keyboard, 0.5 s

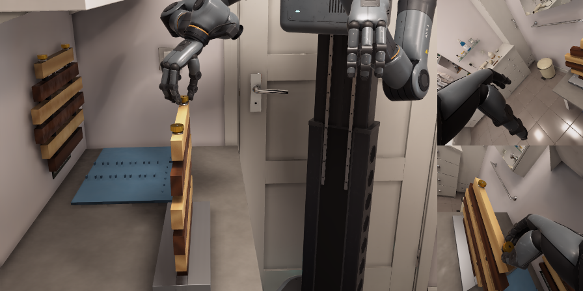R -91 271 1145, 0 100 1, -75 1 -66, 25, tips 16 25 123, 25 67 125, 6 67 125, -13 41 59. L 263 163 918, 0 100 0, 23 0 97, 96, tips 17 13 122, 29 -106 123, 6 -107 125, -18 -107 121. Camera 627, -1 33 94, 100 2 0

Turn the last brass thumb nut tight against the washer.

R> w1 q44 x7 thumb 0 6 0 index -1 -5 0 middle 0 -7 0 ring 0 -1 7
